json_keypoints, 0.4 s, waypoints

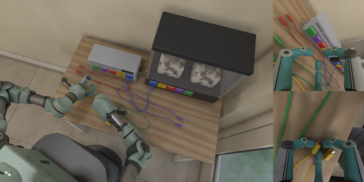R 406 35 2, 1 -17 -98, -100 -2 0, 24, tips 0 -20 132, 17 10 133, -17 10 132. L 491 243 130, 88 8 -46, 46 4 89, 30, tips 0 23 133, 20 -12 133, -20 -12 133. Base. Camera 245 -186 1101, 33 17 -93, 54 -84 4
{"right": {"points": [404.8, 55.9, 120.6, 427.4, 35.4, 2.5, 383.8, 34.5, 2.4], "thumb": [0.0, -20.0, 132.4], "index": [17.2, 10.0, 132.6], "middle": [-16.8, 9.9, 132.5]}, "left": {"points": [385.0, 233.5, 185.5, 502.5, 244.4, 152.1, 479.3, 242.2, 107.6], "thumb": [0.0, 22.8, 132.6], "index": [20.0, -11.7, 132.7], "middle": [-20.1, -11.8, 132.8]}, "base": [0.0, 0.0, 0.000]}

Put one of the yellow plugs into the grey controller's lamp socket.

{"right": {"points": [404.6, 55.3, 120.0, 422.9, 34.7, 1.9, 388.2, 34.0, 1.8], "thumb": [0.0, -15.0, 132.4], "index": [13.2, 8.0, 132.6], "middle": [-12.9, 7.8, 132.4]}, "left": {"points": [385.1, 233.6, 185.6, 501.2, 244.4, 149.6, 480.8, 242.4, 110.4], "thumb": [0.0, 20.8, 131.6], "index": [18.0, -10.7, 131.7], "middle": [-17.1, -9.8, 131.9]}}
